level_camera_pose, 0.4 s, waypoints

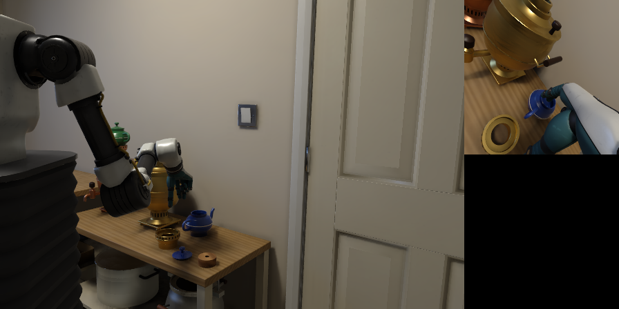R -195 355 1249, 1 100 0, 20 0 98, 96, tips 15 -13 123, 24 106 124, 7 106 125, -10 40 66, -21 39 59. Base. Camera 525, 0 15 99, 100 -2 0
R451589562501600500520500598096t500500500i500500500m500500500r500500500l500500500 B500500500

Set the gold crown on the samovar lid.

R444611558501600500511500599096i501501500m500501500l501500499
